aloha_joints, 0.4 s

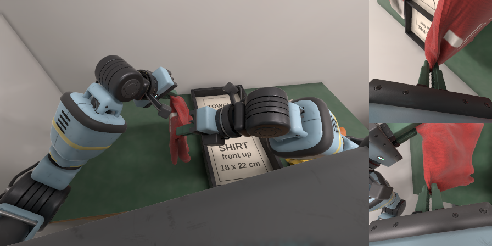R joints 49 43 -40 143 50 -75 80, 374 -82 1039, 45 62 -65, 7 -74 -66, 7. L joints 64 4 -46 101 38 -83 -113, 518 -83 1040, 43 -56 -71, 6 80 -59, 6. Torso joints 484. Base. Head -15 52. Camera 129 -20 1399, 59 -16 -79, -26 -97 0
[1.121, 0.077, -0.807, 1.760, 0.656, -1.444, -1.966, 0.06, 0.850, 0.744, -0.700, 2.504, 0.877, -1.310, 1.400, 0.06, 0.484, 0.000, 0.000, 0.000, -0.263, 0.909]

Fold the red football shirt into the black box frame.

[1.126, 0.071, -0.814, 1.756, 0.655, -1.443, -1.971, 0.06, 0.837, 0.747, -0.691, 2.506, 0.885, -1.304, 1.416, 0.06, 0.484, 0.000, 0.000, 0.000, -0.263, 0.909]
